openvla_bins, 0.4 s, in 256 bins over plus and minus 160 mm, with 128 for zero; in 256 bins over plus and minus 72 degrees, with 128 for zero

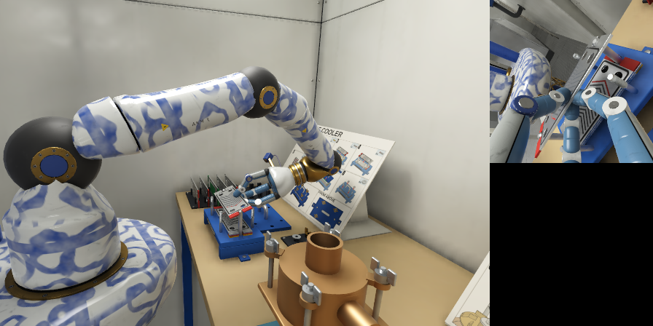R -13 89 744, -93 36 -3, 33 87 36, 0, tips 0 -9 147, 5 4 146, -5 4 146. Base. Camera 1232, 2 -97 -25

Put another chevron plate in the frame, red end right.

128 151 134 128 128 128 43 128 128 128 129 128 129 128 128 128 128 128 128
